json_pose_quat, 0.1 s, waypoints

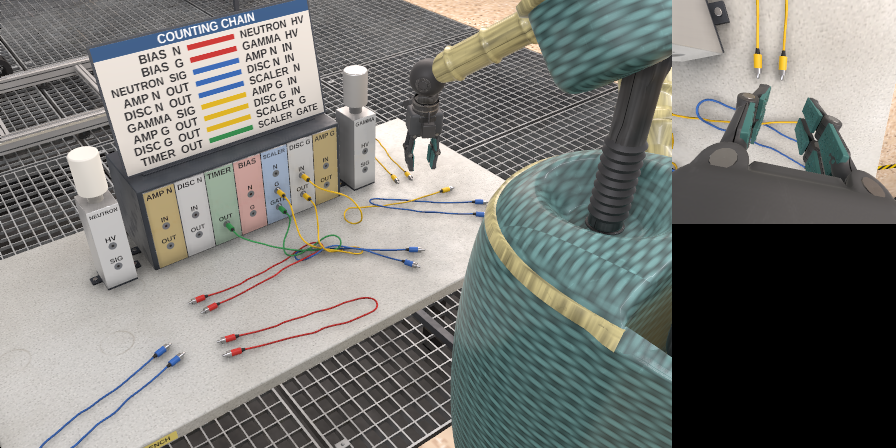R 748 -494 86, 6 -4 -100, -56 -83 -1, 45. Camera -209 644 961, 61 -53 -59, -67 -74 -3
{"arm": {"position": [0.748, -0.494, 0.086], "rotation": [0.008, 0.955, -0.293, 0.036], "gripper": 0.045}}

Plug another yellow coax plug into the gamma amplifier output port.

{"arm": {"position": [0.737, -0.495, 0.085], "rotation": [0.015, 0.874, -0.485, 0.034]}}
